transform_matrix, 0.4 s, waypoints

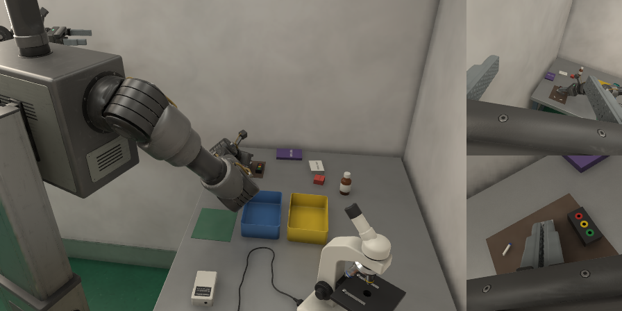R 694 -150 42, 81 3 -59, 4 -100 0, 3. L 499 402 496, 65 -76 -7, -76 -65 -3, 110. Camera -443 -809 839, 73 46 -51, 52 -85 -2
right matrix: 0.588 0.036 0.808 0.694 0.022 -0.999 0.029 -0.150 0.809 0.001 -0.588 0.042; gripper: 0.003
left matrix: 0.024 -0.762 0.647 0.499 -0.071 -0.647 -0.759 0.402 0.997 -0.028 -0.070 0.496; gripper: 0.110

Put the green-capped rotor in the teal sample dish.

right matrix: 0.588 -0.037 0.808 0.688 -0.021 -0.999 -0.030 -0.178 0.809 0.001 -0.588 0.087; gripper: 0.000
left matrix: 0.024 -0.761 0.649 0.499 -0.071 -0.648 -0.758 0.402 0.997 -0.028 -0.070 0.496
